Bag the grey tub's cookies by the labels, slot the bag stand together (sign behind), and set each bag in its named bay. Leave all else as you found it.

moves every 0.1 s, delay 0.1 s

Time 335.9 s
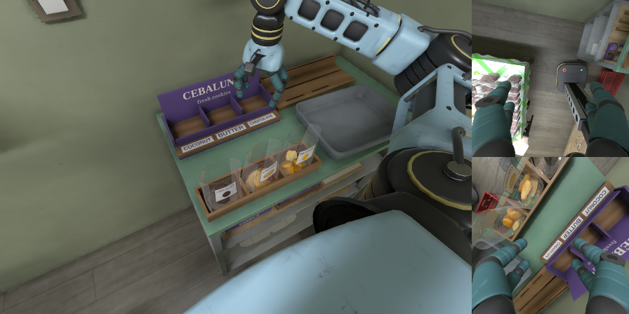C555 R515591356499600502412498547067t519458631i519542631m481541631r481459631e584556328 L397554240500600500581500559112t519566631i519434631m481434631r481566631e392534173 E464554

R472502445498523500500
R472502445498522500500e480500511
R472502445499522500500
R472502445499523500500
R473502445499523500500
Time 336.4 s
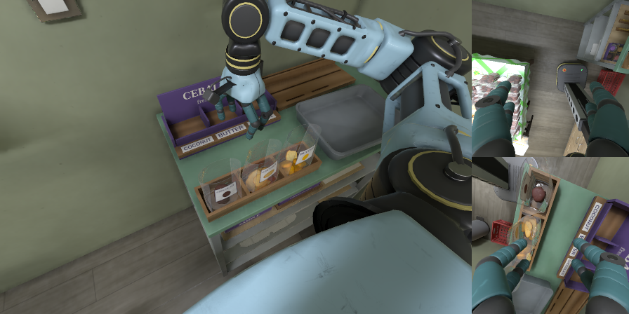C555 R503592333499600501431499572067t519458631i519542631m481542631r481458631e576556332 L397554240500600500581500559112t519566631i519434631m481434631r481566631e392534173 E464554

R475505448499521500500
R478509454499518500500
R484517467499513500500
R491522480499508500500
R497518490
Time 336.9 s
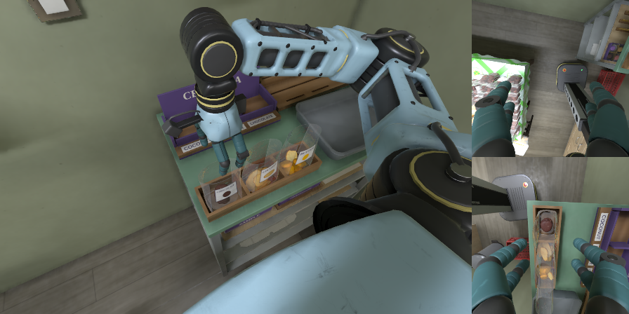C555 R494596315501600501452499588067t519458631i519542631m481542631r481458631e565559336 L397554240500600500581500559112t519566631i519434631m481434631r481566631e393534173 E464554

hold
hold
hold
hold
R500512500
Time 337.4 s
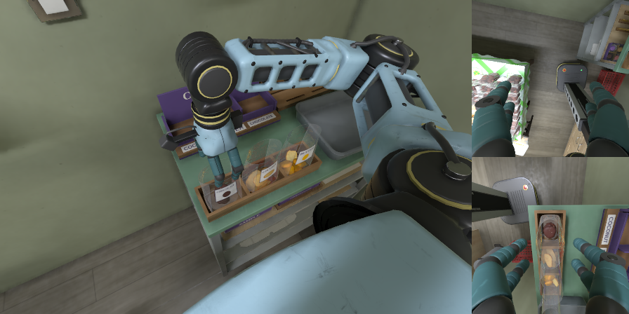C555 R493600314500600500454500589067t519458631i519542631m481542631r481458631e565560336 L397554240500600500581500559112t519566631i519434631m481434631r481566631e392534173 E464554

R500525499
R501534498500500501500
R502533498
R502523498
hold
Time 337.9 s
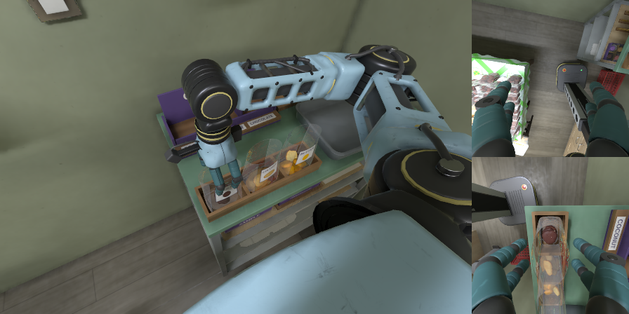C555 R493611313500600500454500589067t519458631i519542631m481542631r481458631e566564335 L397554240500600500581500559112t519566631i519434631m481434631r481566631e392534173 E464554

hold
Rt500505500i500495500m500496500r500505500
hold
Rt500505500m500495500r500505500
Rt500505500i500495500m500495500r500505500
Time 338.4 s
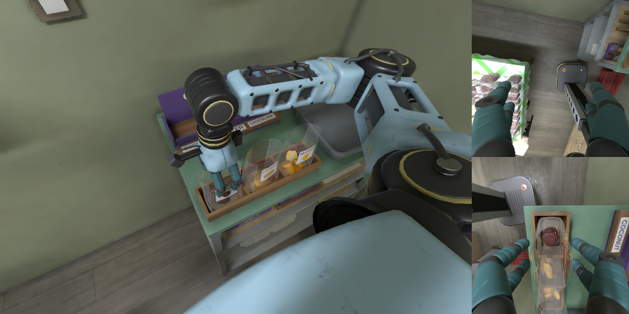C555 R493612313500600500454500589059t519463631i519538631m481538631r481462631e566565335 L397554240500600500581500559112t519566631i519434631m481434631r481566631e392534173 E464554

Rt500505500i500495500m500495500r500505500
Rt500505500i500495500m500495500r500505500
Rt500505500i500495500m500495500r500505500
Rt500505500i500495500m500495500r500505500
Rt500505500i500495500m500495500r500505500
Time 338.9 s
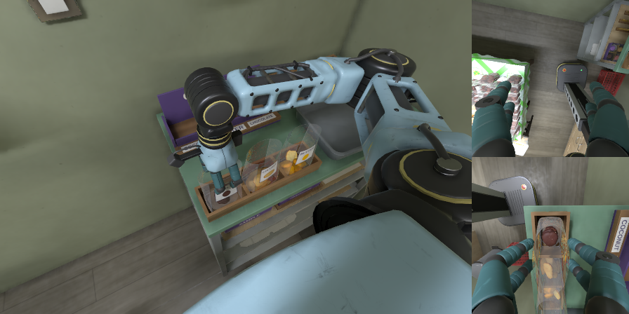C555 R493612313500600500454500589046t519470631i519532631m481532631r481468631e566565335 L397554240500600500581500559112t519566631i519434631m481434631r481566631e392534173 E464554

Rt500505500i500495500m500494500r500505500
Rt500505500i500494500m500494500r500505500
Rt500505500i500494500m500494500r500505500
Rt500505500i500494500m500494500r500505500
Rt500505500i500494500m500494500r500505500
